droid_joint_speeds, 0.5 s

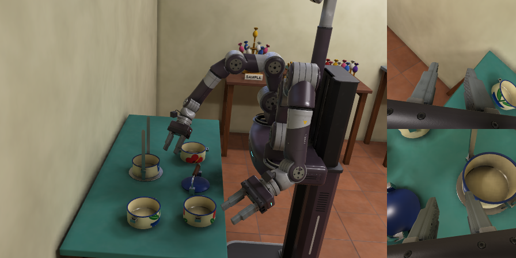R joints -2 4 73 70 -99 -37 -132, 487 -42 116, 33 60 -72, 90 -44 4, 42. L joints 84 -3 46 118 -68 -54 -145, 264 522 227, 80 40 -46, 54 -80 24, 42. Torso joints 642. Base. Camera 366 1375 877, 2 -91 -42, -100 -4 5

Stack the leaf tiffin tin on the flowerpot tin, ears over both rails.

[0.42, -0.42, -0.07, 0.57, -0.51, -0.38, -0.32, 0.55, -0.24, 0.13, 0.06, -0.23, -0.46, -0.01, -0.05, 0.55, 0.000, 0.000, 0.000, 0.000]
